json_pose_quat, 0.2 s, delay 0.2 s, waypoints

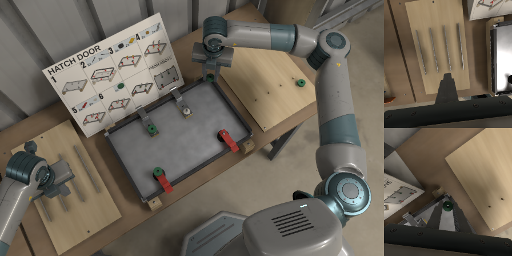R 633 -235 99, 1 0 -100, -68 -74 0, 28. L 519 370 137, 0 0 -100, 0 -100 0, 0. Base. Camera 138 155 1169, 31 -20 -93, -53 -85 0
{"right": {"position": [0.633, -0.235, 0.099], "rotation": [0.001, 0.932, -0.362, 0.003], "gripper": 0.028}, "left": {"position": [0.519, 0.370, 0.137], "rotation": [0.000, 1.000, 0.000, -0.001], "gripper": 0.000}, "base": [0.000, 0.000, 0.000]}

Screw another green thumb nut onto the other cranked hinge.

{"right": {"position": [0.587, -0.120, 0.099], "rotation": [0.001, 0.999, -0.053, -0.001], "gripper": 0.000}, "left": {"rotation": [0.002, 1.000, 0.003, 0.001]}}
